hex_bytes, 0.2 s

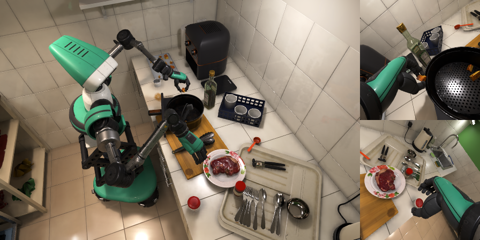R 36 861 514, -1 100 0, 81 0 -58, 54, tips 15 12 124, 21 81 126, 4 81 126, -12 82 122, -27 84 109. L -15 951 1020, 15 98 -10, -97 12 -21, 16, tips 15 -31 124, 23 -61 125, 6 -63 125, -10 -43 56, -22 -42 51. Base. Camera 1123, -3 77 63, 100 4 0

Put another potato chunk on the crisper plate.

8008008008008008006F7800800800800800800800800800800800800800800800A4678E84C82181B7E9FD8800800800800800800800800800800800800800800800800800800
